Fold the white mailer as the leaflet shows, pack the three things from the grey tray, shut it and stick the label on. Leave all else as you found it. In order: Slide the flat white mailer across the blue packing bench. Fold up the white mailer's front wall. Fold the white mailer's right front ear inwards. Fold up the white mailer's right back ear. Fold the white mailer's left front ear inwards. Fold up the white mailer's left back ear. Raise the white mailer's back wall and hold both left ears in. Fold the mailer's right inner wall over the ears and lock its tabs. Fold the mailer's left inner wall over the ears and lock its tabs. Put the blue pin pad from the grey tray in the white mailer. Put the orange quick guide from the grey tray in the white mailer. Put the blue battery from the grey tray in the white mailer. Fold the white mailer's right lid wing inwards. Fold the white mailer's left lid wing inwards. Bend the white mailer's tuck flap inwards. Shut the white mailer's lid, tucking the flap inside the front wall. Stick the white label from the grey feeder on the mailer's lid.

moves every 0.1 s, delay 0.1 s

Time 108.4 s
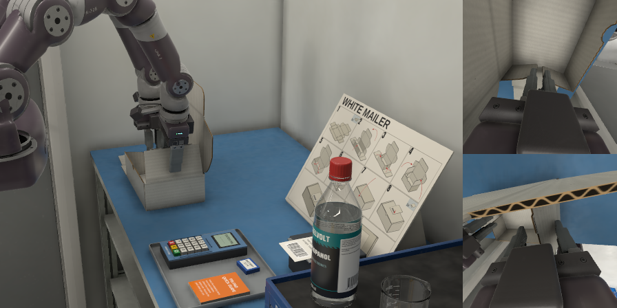C522 R464654625492597521534522409060e441545579 L448666663500600500406500465015e420547646

R495517514484500493500
R496520513486500495500
R497522512490500496500
R497523510492500496500
R498527508492500497500
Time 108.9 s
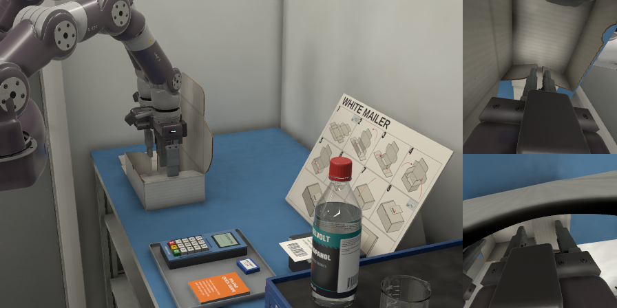C522 R462663631502600497535496406060e436559590 L448666663500600500406500465015e420547646

R498530504491500497500
R500527500493500498500
R501519498496500498500
R501510497 L499508500500500500500
R500504498500500500500
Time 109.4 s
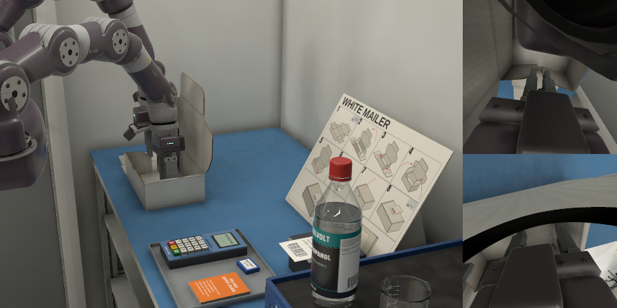C522 R462673632506599485534484407060e434572594 L448666664500600500406500465015e420547646

hold
hold
R501501498500500500460
R501501497500500501460
R502500496500500501460
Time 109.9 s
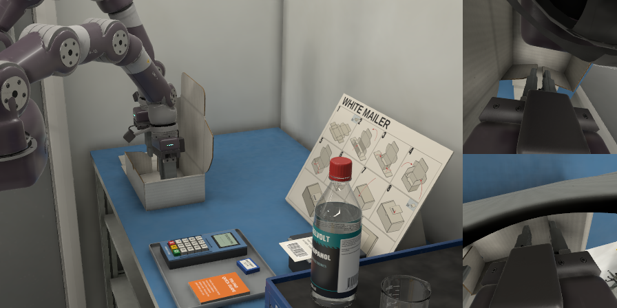C522 R462673631505599485535484408005e434572594 L448665664500600501406500465015e420547646

R503500494
R504503490
R505506487
R505507485
R506506484
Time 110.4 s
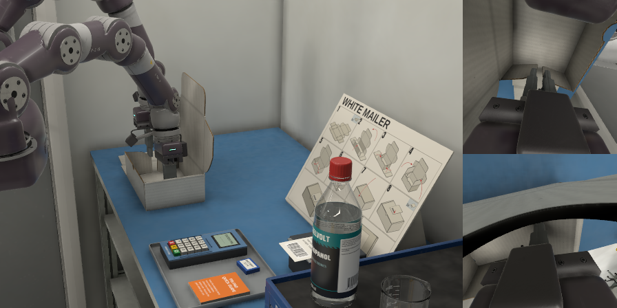C522 R464675626505599485534484407000e436571592 L448665664500600501406500465015e420547646

R505503485
R505501486
R505500484
R505500485
R504499487
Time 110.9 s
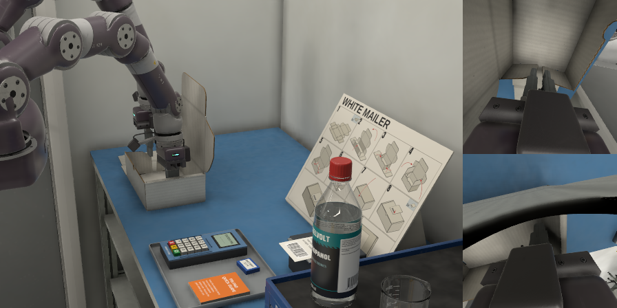C522 R466676621505599486535485407000e439568590 L448665664500600501406501465015e420547646

R503500490
hold
R501500494
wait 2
R501501494
R501503495
R500505497499500500500
